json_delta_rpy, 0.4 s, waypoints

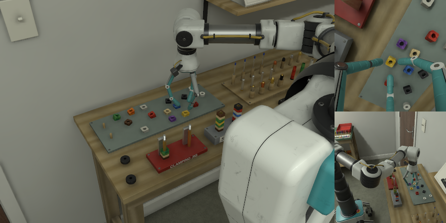R 581 -324 53, -1 0 -100, 99 -15 -1, 36, tips 0 -24 199, 21 12 199, -21 12 199. Camera -102 308 748, 61 -49 -62, -63 -78 -1

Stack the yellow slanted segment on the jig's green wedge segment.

{"arm": {"position": {"x": -5.8, "y": -0.9, "z": -41.1}, "rotation": {"roll": 0.4, "pitch": 2.4, "yaw": 0.3}, "thumb": {"thumb_x": 0.0, "thumb_y": 0.4, "thumb_z": 0.6}, "index": {"index_x": -0.3, "index_y": -0.1, "index_z": -0.1}, "middle": {"middle_x": -0.4, "middle_y": -0.7, "middle_z": -0.1}}}
